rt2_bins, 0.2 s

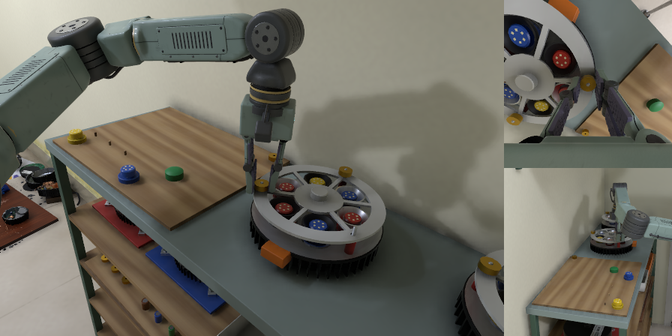R 642 -153 98, 0 0 -100, -54 84 0, 25. Base. Camera 208 -468 433, 68 53 -50, 64 -76 7

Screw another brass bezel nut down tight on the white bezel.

0 128 128 128 128 128 62 171 128 128 128
